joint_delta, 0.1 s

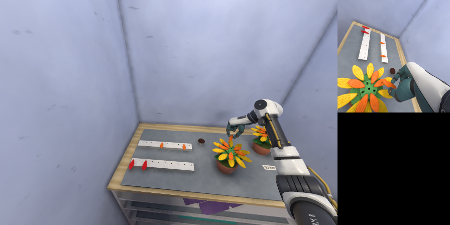R joints 40 49 81 75 -100 -39, 497 -460 224, -6 5 -100, 73 69 -1, 4, tips 15 33 124, 16 59 125, 7 44 66, -10 41 59, -21 40 54. Torso joints 393. Base. Head -10 31. Camera 87 -22 678, 84 -14 -53, -17 -99 0

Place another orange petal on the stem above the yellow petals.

R506506464532471409496t501506498i501494498m500500500r500500500l500500500 B500500500 E500500
